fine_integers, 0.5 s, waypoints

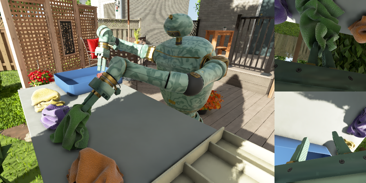R 557 -248 980, 25 13 -96, 71 64 28, 58. L 799 82 940, 77 -4 -63, 4 100 0, 11. Base. Camera 975 620 1232, -58 -72 -39, -78 62 1
55726,-24790,97988,12064,26834,3404,5776,79916,8205,94046,478,22560,-260,1067,0,0,0

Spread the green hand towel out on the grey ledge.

55577,-22720,97628,15478,26938,5975,6076,75022,9007,102088,796,21313,-460,521,-3,-12,0
